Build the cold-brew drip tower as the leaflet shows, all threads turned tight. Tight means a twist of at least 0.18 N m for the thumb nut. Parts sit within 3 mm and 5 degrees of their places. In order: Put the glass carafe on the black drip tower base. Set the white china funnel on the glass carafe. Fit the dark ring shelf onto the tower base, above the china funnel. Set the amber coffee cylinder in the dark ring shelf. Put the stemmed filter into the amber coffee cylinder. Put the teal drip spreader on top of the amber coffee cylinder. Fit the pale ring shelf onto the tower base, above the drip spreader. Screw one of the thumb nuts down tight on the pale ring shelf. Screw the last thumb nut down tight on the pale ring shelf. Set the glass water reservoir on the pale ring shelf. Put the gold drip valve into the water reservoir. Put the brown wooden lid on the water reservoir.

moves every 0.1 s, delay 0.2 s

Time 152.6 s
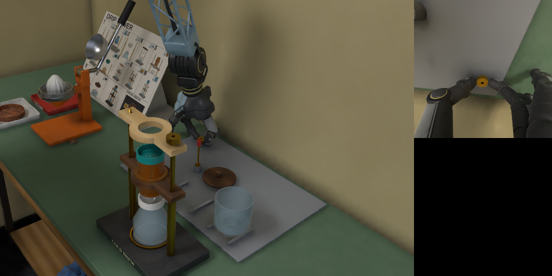C531 R507683562518596521425500566023t500474675i530605671m500520678r470605671e458518498

Rr500499501
Rt500501500m500498500
R500500500t500499500m500501500r500501500
hold
Rt500499500m500501500
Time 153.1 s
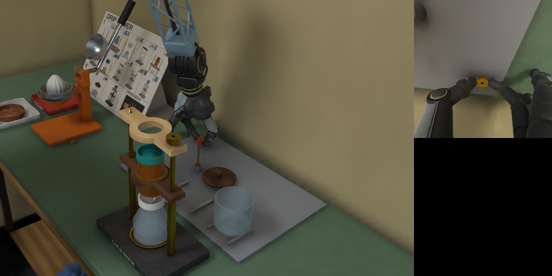C531 R507683562518596521425500566023t500474675i530605671m500521678r470605671e458518498

Rt500498500m500501500
Rt500496500m500503500
Rt500492500i500507496m500508500r500506496
Rt500491500i500513491r500512492
Rt500491501i500515489r500514490
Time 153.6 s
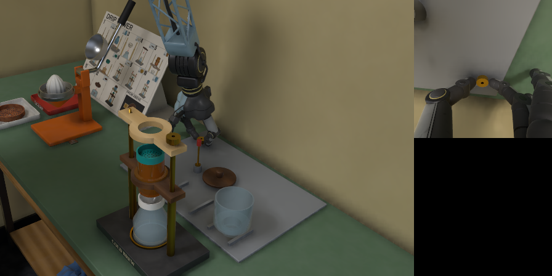C531 R507683562518596521425500566028t500472675i530605671m500523678r470606671e458518498

R500500499499500500500t500493501i500512490r500512491
R500499500496500503500i500508493r500508494
R501499501493500506500i500505496r500505496
R503499501490500509500t500501500r500502498
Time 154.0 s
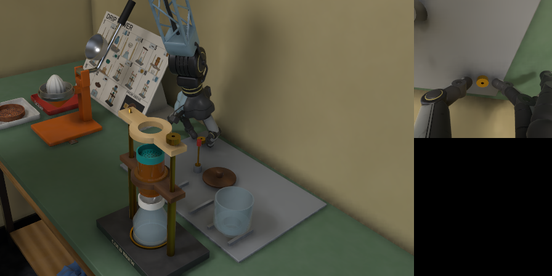C531 R506683561518596520425500566042t500464676i530620660m500530678r470621660e458518498

R503499501489500510500t500504500i500502499
R502500501490500509500t500505500
R501501501492500507500t500505500r500503497
R500501500495500504500
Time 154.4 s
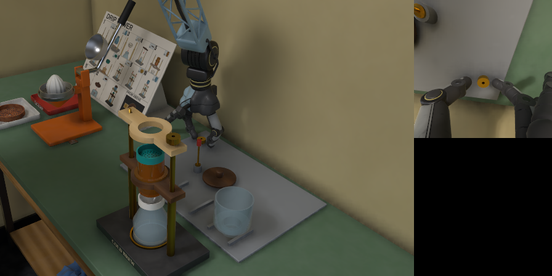C531 R507683562505600506425500566043t500464676i530625657m500530678r470622660e462525494

R500500500498500502500
hold
hold
Rr500504496
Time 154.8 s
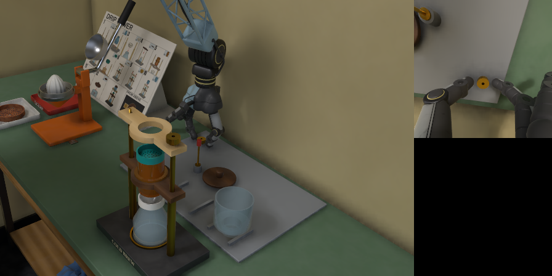C531 R507683561500600500425500566039t500468676i530625657m500530678r470622660e462531495

hold
Rt500502500m500498500r500503497
Rt500505500m500495500
Rt500505500
Rt500505500m500495500
Rt500505500m500495500
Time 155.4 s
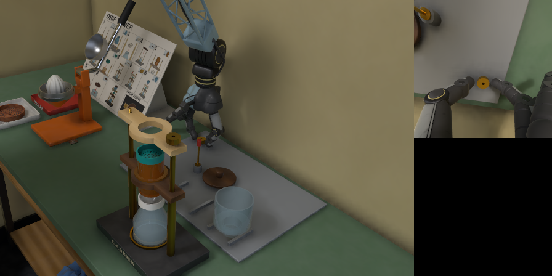C531 R507683561500600500425500566034t500470676i530625657m500527678r470621660e462531494

Rt500505500m500495500
Rt500503499m500496499r500503497
Rt500505498i500497503m500491497r500501499
Rt500508497i500492506m500487495r500496503
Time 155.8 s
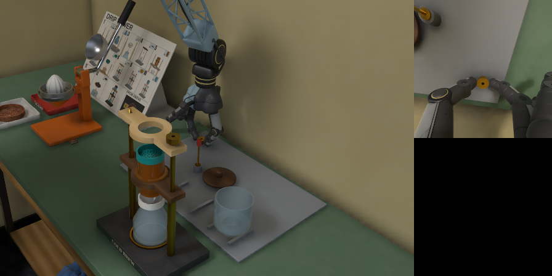C531 R507683562500600500425500566024t500475676i530625657m500523678r470621660e462531494

Ri500491508r500493505
R500498500t500508498i500492506m500488496r500493505
R500491499i500492506r500496503
R499481497i500492506r500499500
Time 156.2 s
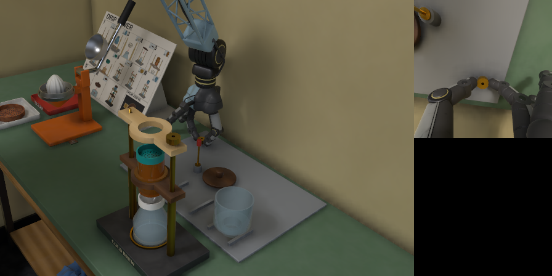C531 R507683561500600500425500566021t500476675i530617663m500521677r470612668e462531494

R495471486500496500500i500492505r500501499
R489466473500493500500i500492505r500501499
R486464463500490500500
R484464459500489501500t500508497i500494503
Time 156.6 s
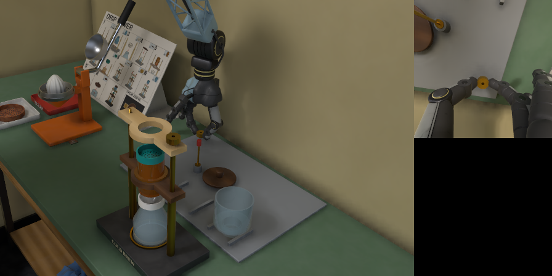C531 R506675558500600500423500564021t500477676i530608670m500521677r470604673e462523493

R484464457499489501500
R483464458499489501500i500495502
R483464458499489501500i500495502
R483464458499489501500i500495502
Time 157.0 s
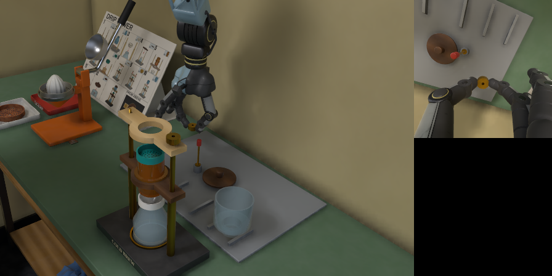C531 R499660541501600501414500551021t500477675i530601674m500521678r470603673e464500483

R484464458499489501500
R483465458500489501500
R483465458500489501500
R484464458499489501500
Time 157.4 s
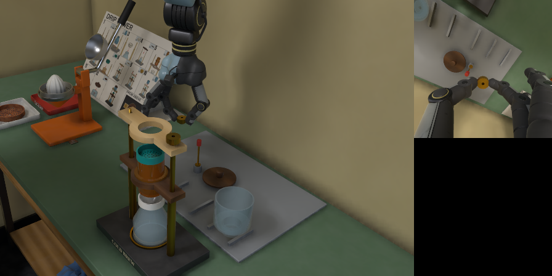C531 R492645524501600500407501537021t500477675i530596676m500521678r470603673e462481471

R484464458499489501500
R483465459499489501500
R484465458500489501500
R484464458500490501500
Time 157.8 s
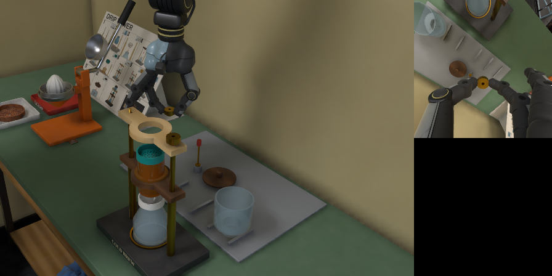C531 R484630507500600500402500521021t500477675i530596676m500521678r470603673e457463456

R484464458500490501500
R484465459499489501500
R484465459499489501500
R484465459499489501500
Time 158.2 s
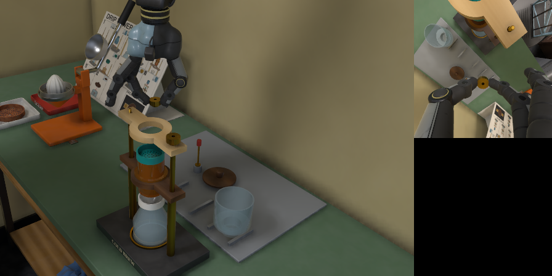C531 R477615489500600501400500506021t500477675i530596676m500521678r470603673e449448440

R485466460500489500500
R486470463500490500500
R489483472500493501500
R494496483500496501500
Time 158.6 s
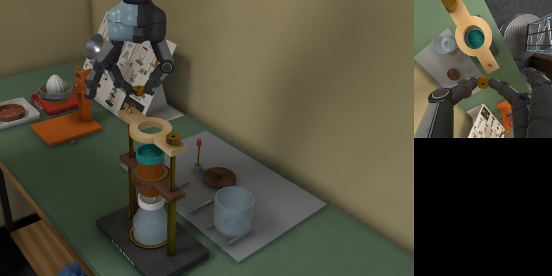C531 R470601473501600500401501490021t500477675i530596676m500521678r470603673e437435423

R498505493
R500507498
R500506500499500501500
hold
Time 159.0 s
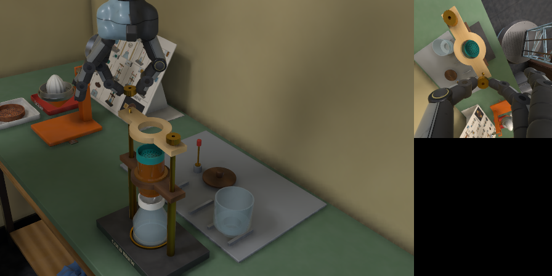C531 R468599466500600500401500484021t500477675i530596676m500521678r470603673e432432416

R501501500500500500500
hold
R499500500
hold
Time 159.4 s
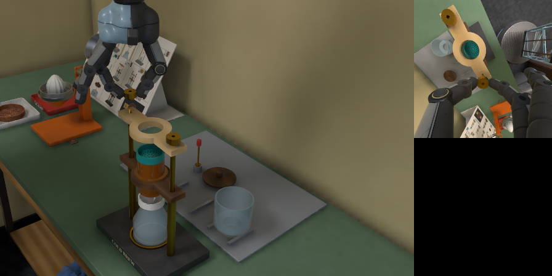C531 R468601466500600500401500484021t500477675i530596676m500521678r470603673e433433417

hold
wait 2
R500502500
R500504500
R500506500
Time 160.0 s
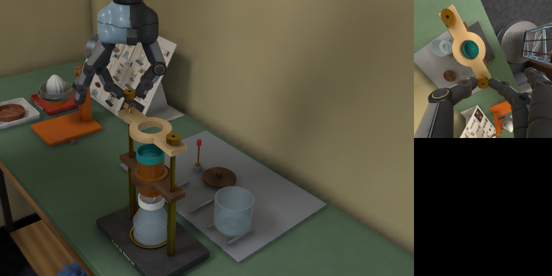C531 R468601466500600500401500484021t500477675i530596676m500521678r470603673e433433417

R500506500
R500506500
R500506500
R500506500
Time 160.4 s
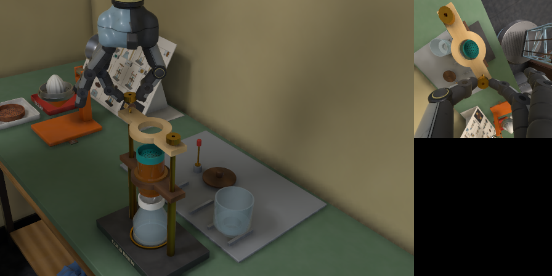C531 R468603466500600500401500484021t500477675i530596676m500521678r470603673e435434418

R500505500
R500505500
R499505499
R500506499
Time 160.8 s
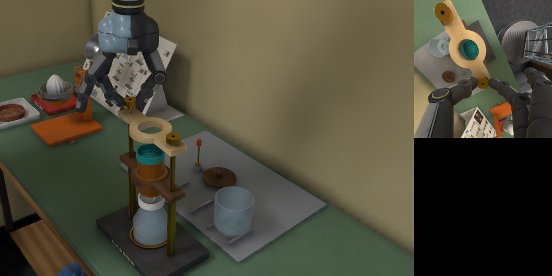C531 R468605466500600500401500484021t500477675i530596676m500521678r470603673e437435419

R500506500
hold
R500499500
hold
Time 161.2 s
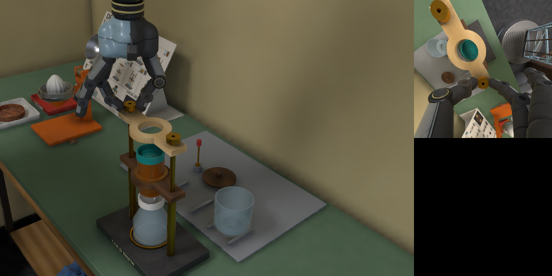C531 R468608466500600500401500484021t500477675i530596676m500521678r470603673e439437420

hold
hold
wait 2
R500500500500522500500
R500500500500544500500
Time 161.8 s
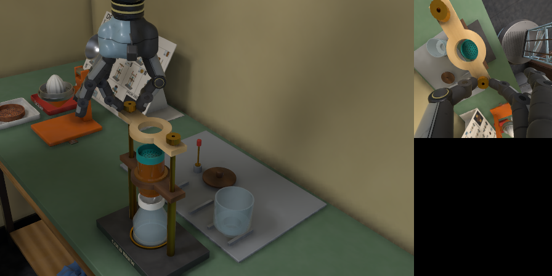C531 R468608466500600500401500484021t500477675i530596676m500521678r470603673e438437420

R500500501500555499500
R500500500499556500500
R500500500499557500500
R501500500499557500500
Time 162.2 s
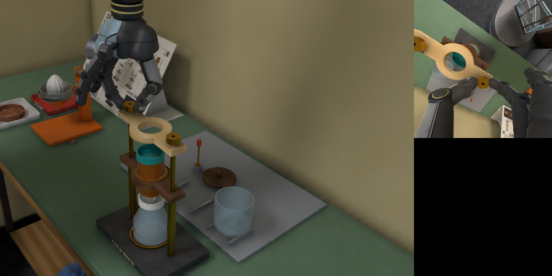C531 R467608466500600500410500544021t500477675i530596676m500521678r470603673e436435427

R501500500500557500500
R500500500500557500500
R501500500499556500500
R501500500499556500500
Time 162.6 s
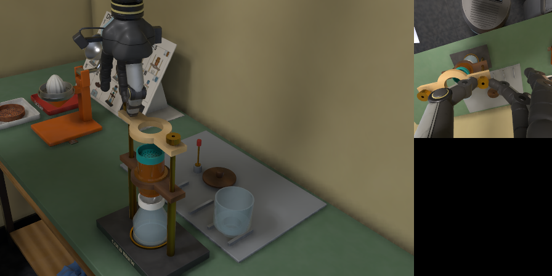C531 R467608466500600501472499596021t500477675i530596676m500521678r470603673e432433437

R501500500499557500500
R500500500499557500500
R500500500499556500500
R500500500499556500500
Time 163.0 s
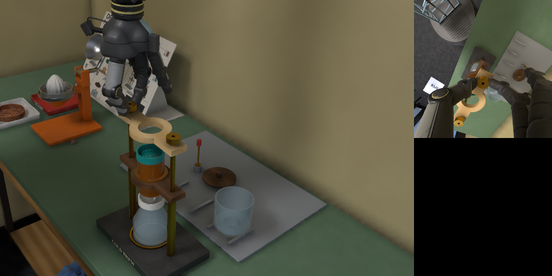C531 R468608466500600500552500585021t500477675i530596676m500521678r470603673e428432446

R500500499499557500500
R500500499500557500500e489502526
R500500500500556500500
R500500500499556500500
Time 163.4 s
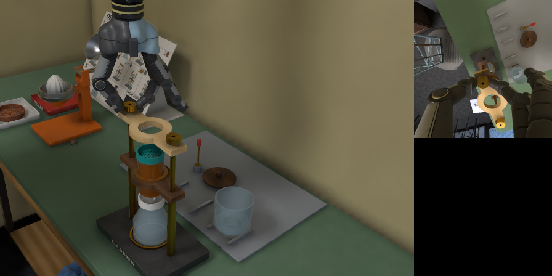C531 R468608466500600500598500519021t500477675i530596676m500521678r470603673e425432456

R500500499499556500500
R500500500499556500500
R500500500499556500500
R500500500499556500500
